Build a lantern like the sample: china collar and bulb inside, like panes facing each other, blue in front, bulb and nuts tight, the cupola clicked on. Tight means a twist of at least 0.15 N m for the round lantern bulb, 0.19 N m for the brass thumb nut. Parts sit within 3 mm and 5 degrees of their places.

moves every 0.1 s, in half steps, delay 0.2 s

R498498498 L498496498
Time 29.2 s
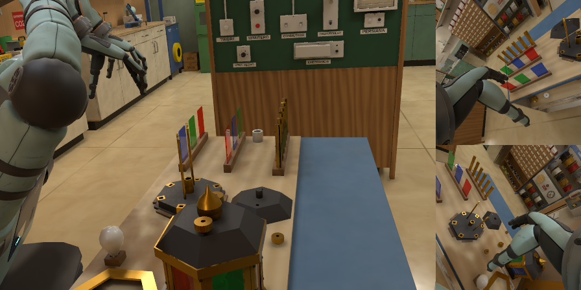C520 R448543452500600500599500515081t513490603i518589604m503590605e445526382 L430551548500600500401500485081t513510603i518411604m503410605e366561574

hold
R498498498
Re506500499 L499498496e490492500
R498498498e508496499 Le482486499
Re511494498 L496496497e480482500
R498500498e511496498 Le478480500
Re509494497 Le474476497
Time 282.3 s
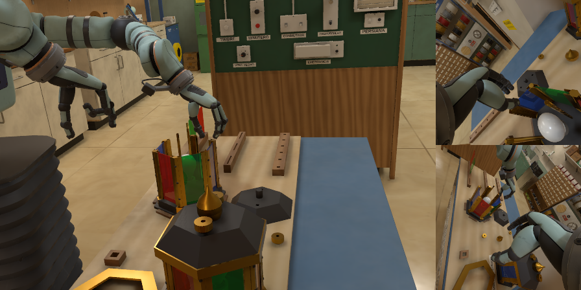C520 R444550419500600500581500558041t513503604i513575605m505537562e373477362 L489574477505600499404506528020t513477605i517444606m504445605e433522552

L486484604506498500500e476478580
L486494606508496500500
L484500604506496500500
L484506604506498500500
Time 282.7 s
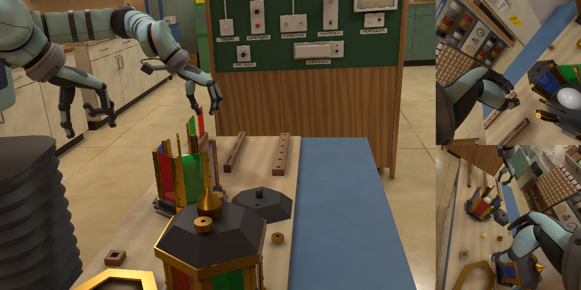C520 R444550420500600500581500558041t513503604i513575605m505537562e373477362 L487567496507600502404506527020t513477605i517444606m504445605e429516569

L486510606506498500500
L486512604506498500500
L486514602508498500500
L486516602506496500500
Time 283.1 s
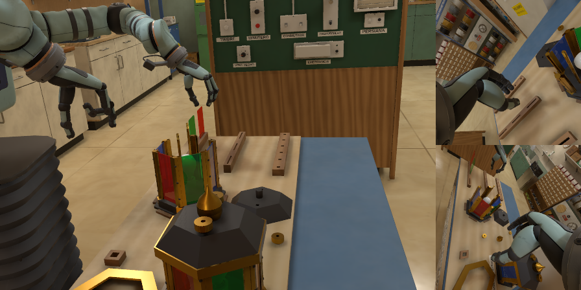C520 R444550419500600500581500558041t513503604i513575605m505537562e373478362 L484568519507600507403506525020t513477605i517444606m504445605e420515586

L486518602506496498500
L486520600506498498500e450492544
L484522598506498500500
L486524598506496500500
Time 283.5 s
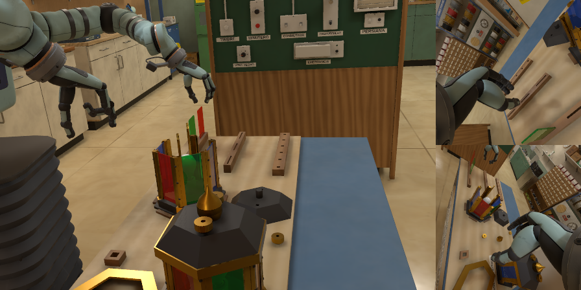C520 R444550420500600500581500558041t513503604i513575605m505537562e373478362 L481572541508599511403506523020t513477605i517444606m504445605e409514599

L486528598506498500500
L486530596506498498500
L486534590506498498500
L490540570504498500500
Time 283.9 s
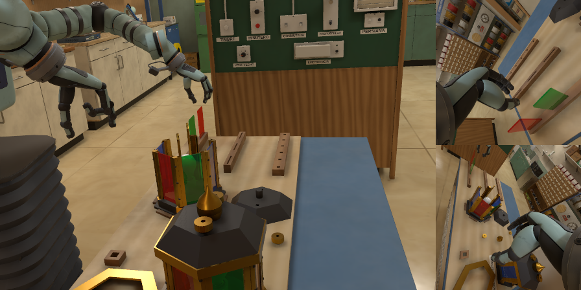C520 R444550420500600500581500558041t513503604i513575605m505537562e374477362 L479578563508598516403505522020t513477605i517444606m504445605e398513607

L492544544502498500500
L496542520
L498534504
L498518498
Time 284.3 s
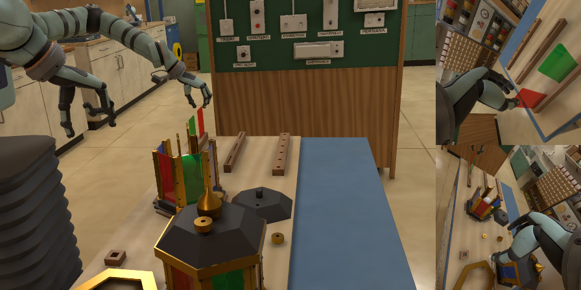C520 R444550420500600500581500558041t513503604i513575605m505537562e374477362 L477587579509598518402505521020t513477605i517444606m504445605e392515610

hold
hold
hold
hold
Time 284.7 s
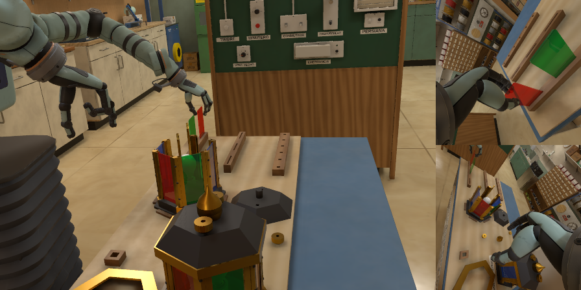C520 R444550420500600500581500558041t513503604i513575605m505537562e374477362 L477592579509598519402505521020t513477605i517444606m504445605e392518610

hold
L500496496
hold
L498496498
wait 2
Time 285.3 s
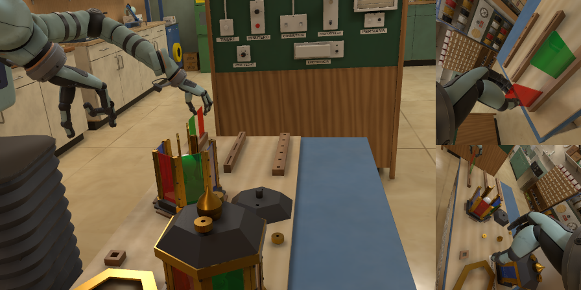C520 R444550420500600500581500558041t513503604i513575605m505537562e374477362 L477592579509598519402505521020t513477605i517444606m504445605e393518610

Lt500494500i500506500m499505500
hold
Lt500494500i500507500m500505500
Lt500495500i500507500m500505500
Lt500495500i500507500m500505500
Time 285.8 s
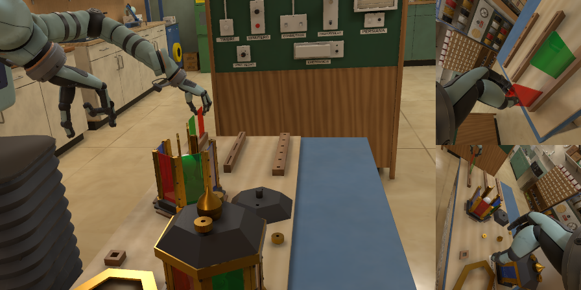C520 R444550420500600500581500558041t513503604i513575605m505537562e374477362 L477592579509598519402505521011t513472605i517449606m503449605e393518610

Lt500495500i500507499m500505500
Lt500495500m500505500
Lt500497499m500501500
Lt501492497i499507498m500501499
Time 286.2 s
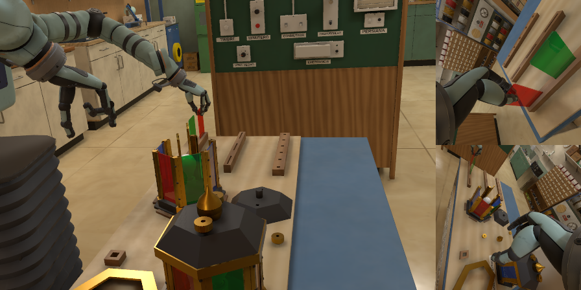C520 R444550420500600500581500558041t513503604i513575605m505537562e374477362 L477592579509598519402505521001t513468605i518455606m503454605e393518610

Lt501487494i499510496m500502497
Lt501486494m501503497
Lt501486494i499511495m501504498
Li499511496
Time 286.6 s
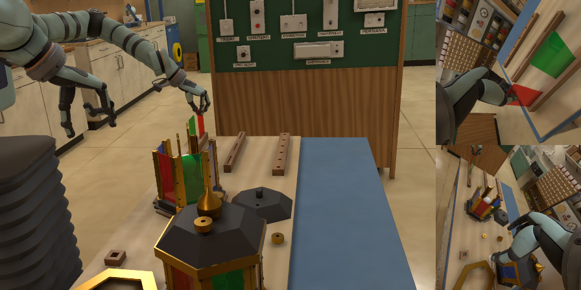C520 R444550420500600500581500558041t513503604i513575605m505537562e374477362 L477592579509598519402505521000t513467604i517456606m503455605e393518610

Lm500504499
Lt502486495
L498488498
L498474498
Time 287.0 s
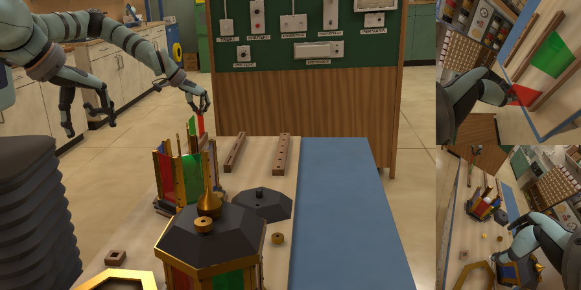C520 R444550420500600500581500558041t513503604i513575605m505537562e374477362 L477592579509598519402505521000t513467604i517457606m504455605e393518610

L498464500
L496462500
L496454500
L498444498
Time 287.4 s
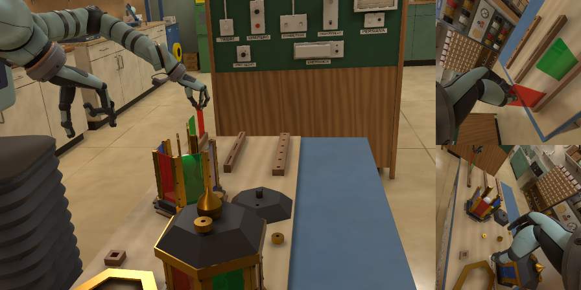C520 R444550420500600500581500558041t513503604i513575605m505537562e374477362 L477587579509598519402505521000t513467604i517457606m504456605e392516610

L498434498
L498430498
L500426486502496500500e498468496
L502424464502488500500e516472488
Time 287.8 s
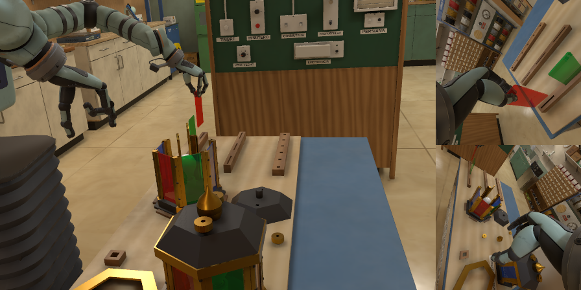C520 R444550420500600500581500558041t513503604i513575605m505537562e374477362 L477575579509598519402505521000t513467605i517457606m504456605e390510611

L504430440500480500500
L506442422500474500500
L508454410500470500500
L508460406500468500500
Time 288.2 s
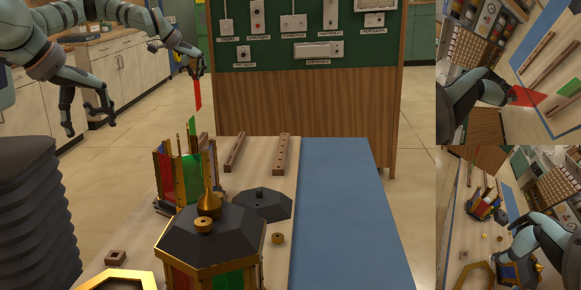C520 R444550420500600500581500558041t513503604i513575605m505537562e374477362 L477560569507598520401505510000t513467605i517458606m504456605e392504609

L508464404500468500500
L508466404502468500500
Re502500502 L508470404502466500500e576472410
L508474402500466498500
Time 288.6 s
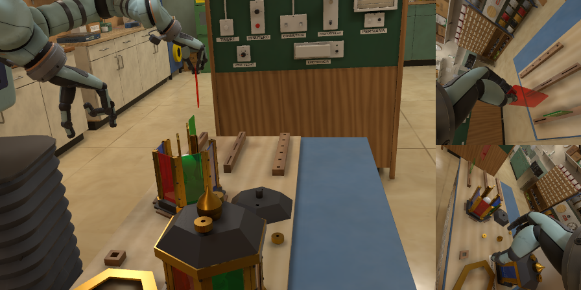C520 R444550420500600500581500558041t513503604i513575605m505537562e374477362 L480552549502598521401505486000t512467605i517458606m504455605e408503598

L508476402500466498500
L508478402500466500500
L506482402502466500500
L506486402502466498500
